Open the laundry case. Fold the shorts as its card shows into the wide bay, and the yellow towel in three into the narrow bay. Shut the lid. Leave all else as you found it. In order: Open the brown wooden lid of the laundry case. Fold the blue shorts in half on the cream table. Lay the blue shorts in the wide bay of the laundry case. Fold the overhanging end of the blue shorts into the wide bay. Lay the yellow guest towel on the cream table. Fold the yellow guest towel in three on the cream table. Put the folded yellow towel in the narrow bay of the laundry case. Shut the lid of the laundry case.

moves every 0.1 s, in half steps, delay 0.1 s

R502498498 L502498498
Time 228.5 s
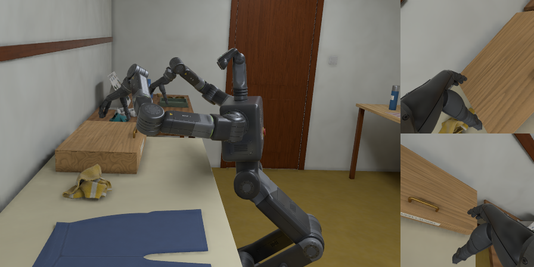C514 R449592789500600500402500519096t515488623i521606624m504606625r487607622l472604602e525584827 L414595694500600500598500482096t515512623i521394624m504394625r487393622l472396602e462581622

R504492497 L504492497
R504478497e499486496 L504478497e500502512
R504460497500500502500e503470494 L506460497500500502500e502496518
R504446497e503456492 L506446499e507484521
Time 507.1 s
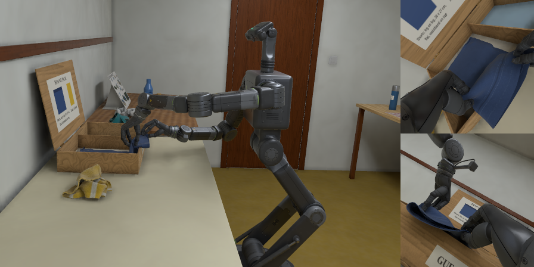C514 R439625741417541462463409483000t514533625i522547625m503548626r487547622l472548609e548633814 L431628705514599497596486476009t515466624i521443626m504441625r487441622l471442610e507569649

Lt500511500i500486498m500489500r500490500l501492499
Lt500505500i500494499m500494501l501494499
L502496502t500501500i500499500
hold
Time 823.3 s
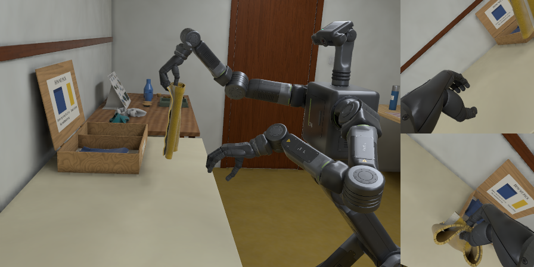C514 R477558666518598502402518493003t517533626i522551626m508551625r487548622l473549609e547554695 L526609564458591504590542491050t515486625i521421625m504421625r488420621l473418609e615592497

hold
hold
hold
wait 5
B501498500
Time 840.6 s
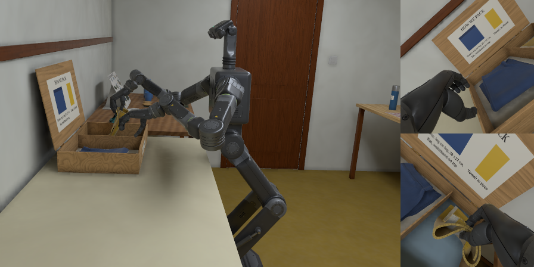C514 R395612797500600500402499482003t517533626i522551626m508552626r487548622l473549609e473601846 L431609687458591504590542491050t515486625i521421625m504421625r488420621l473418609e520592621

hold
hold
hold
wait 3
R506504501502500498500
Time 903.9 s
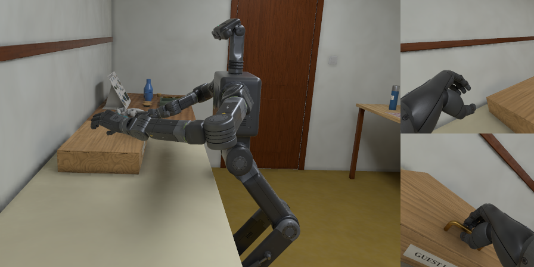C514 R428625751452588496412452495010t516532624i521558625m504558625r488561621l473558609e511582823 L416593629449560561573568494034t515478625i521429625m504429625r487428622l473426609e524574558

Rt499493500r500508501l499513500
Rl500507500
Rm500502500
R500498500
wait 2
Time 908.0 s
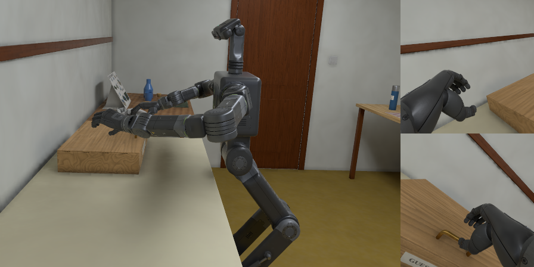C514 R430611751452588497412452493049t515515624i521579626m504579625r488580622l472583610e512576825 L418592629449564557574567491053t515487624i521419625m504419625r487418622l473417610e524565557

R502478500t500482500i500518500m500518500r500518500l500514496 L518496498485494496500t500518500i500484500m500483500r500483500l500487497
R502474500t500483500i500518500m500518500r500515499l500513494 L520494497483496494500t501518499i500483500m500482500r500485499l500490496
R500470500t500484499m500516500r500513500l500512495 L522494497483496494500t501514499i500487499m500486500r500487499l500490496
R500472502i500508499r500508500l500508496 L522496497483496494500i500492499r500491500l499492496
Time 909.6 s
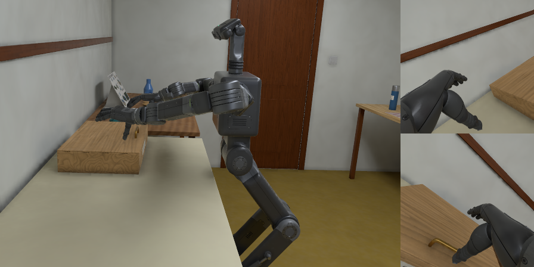C514 R431602752452588497412452493096t515488623i521606624m504606625r488607622l472603603e513573825 L425591627449576541578560484096t515512623i521395624m504394625r487393622l473399604e527547557

hold
hold
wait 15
B496500500
B487500500
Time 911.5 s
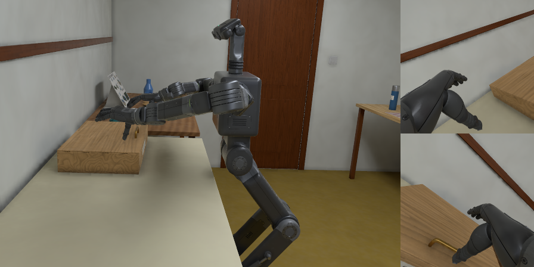C514 R431602752452588497412452493096t515488623i521606624m504606625r488607622l472603603e513573825 L425592627450576541578560484096t515512623i521395624m504394625r487393622l473398604e527547557

B475500500
R510494501 B464500500
B454500501
B446500501
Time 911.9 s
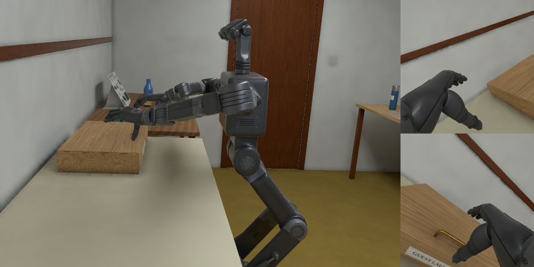C514 R445602753452588497412452493096t515488623i521606624m504606625r488607622l472603603e527572827 L440592628450576541578560484096t515512623i521395624m504394625r487393622l473398604e542547558

B442500500
B443500500
B446500501
B452500501
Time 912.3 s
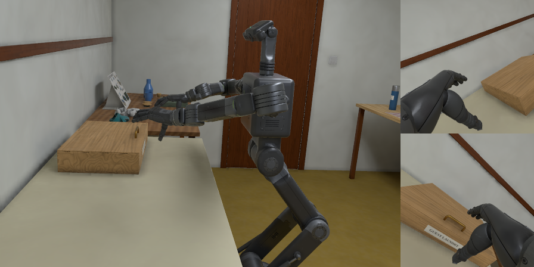C514 R470601754452588497413452493096t515488623i521606624m504606625r488607622l472603603e551573828 L465591630449576541578561484096t515512623i521395624m504394625r487393622l473398603e566547560

B459500500
B470500500
B482500500
hold
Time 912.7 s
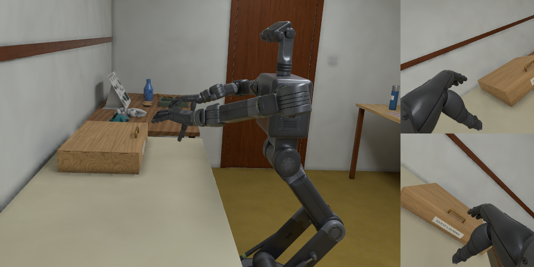C514 R485601755452588497413452493096t515488623i521606624m504606625r488607622l472603603e565573829 L480591631449576541578561484096t515512623i521395624m504394625r487393622l472398603e579547561

hold
hold
hold
hold
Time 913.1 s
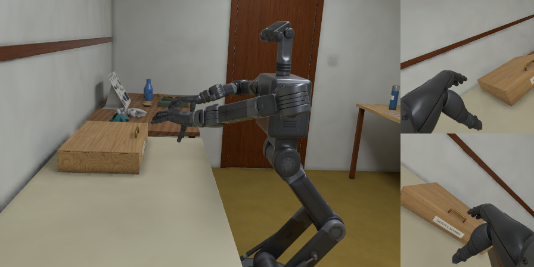C514 R482602755453588497412452493096t515488623i521606624m504606625r488607622l472603603e565573829 L477592631450576541578560484096t515512623i521395624m504394625r487393622l472397603e580547561

hold
hold
hold
hold
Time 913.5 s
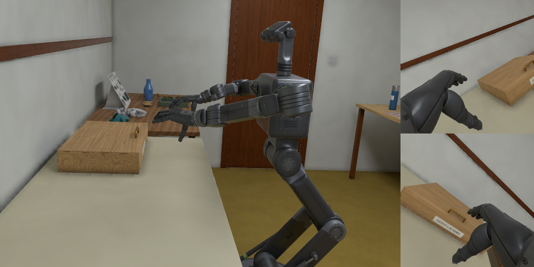C514 R484601755452588497413452493096t515488623i521606624m504606625r488607622l472603603e565573829 L479591631449576541578561484096t515512623i521395624m504394625r487393622l472397603e580547561

hold
hold
hold
hold
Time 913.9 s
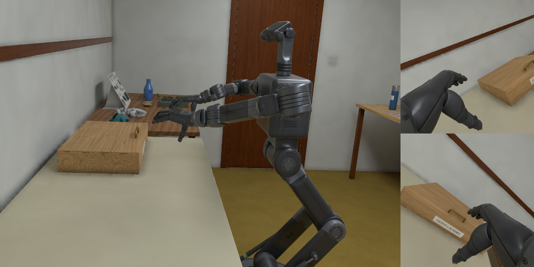C514 R483602755452588497412452493096t515488623i521606624m504606625r488607622l472603603e565573829 L478591631449576541578560484096t515512623i521395624m504394625r487393622l472397603e580547561

hold
hold
hold
hold
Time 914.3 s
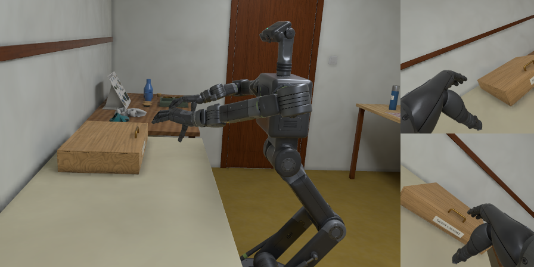C514 R483602755452588497412452493096t515488623i521606624m504606625r488607622l472603603e565573829 L478591631449576541578560484096t515512623i521395624m504394625r487393622l472397603e580547561

hold
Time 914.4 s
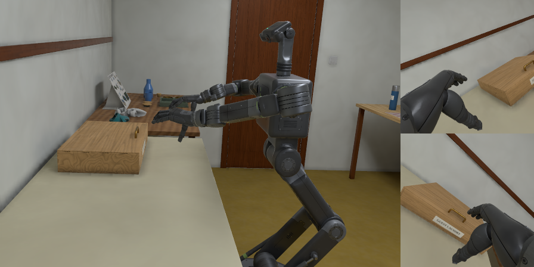C514 R483602755452588497412452493096t515488623i521606624m504606625r488607622l472603603e565573829 L478591631449576541578560484096t515512623i521395624m504394625r487393622l472397603e580547561

hold
hold
hold
hold
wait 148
done
